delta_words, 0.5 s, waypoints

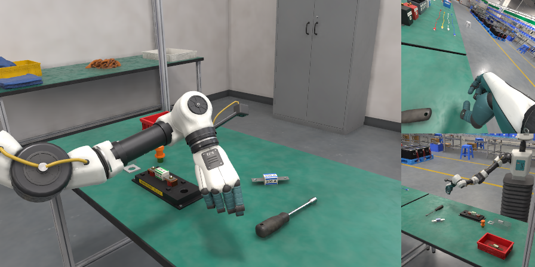R 55 395 601, 24 97 5, 22 -1 -98, 8, tips 18 30 106, 18 64 108, 7 43 74, -10 40 66, -21 39 59. Base. Camera 513, -1 35 94, 100 4 0

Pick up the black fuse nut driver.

R near 1 open 1t500500500i500500500m500500500r500500500l500500500 B461447554
